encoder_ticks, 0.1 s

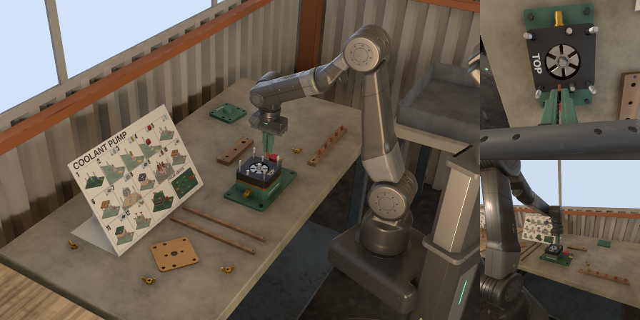R joints -21 24 93 0 62 -87, 485 92 142, 0 0 -100, 95 31 0, 4. Torso joints 444. Base. Camera -678 1226 1169, 63 -55 -55, -65 -76 1
1810,2326,3107,2045,2757,1055,4,444,0,0,2048

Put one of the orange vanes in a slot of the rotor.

1788,2338,3099,2049,2752,1075,0,444,0,0,2048
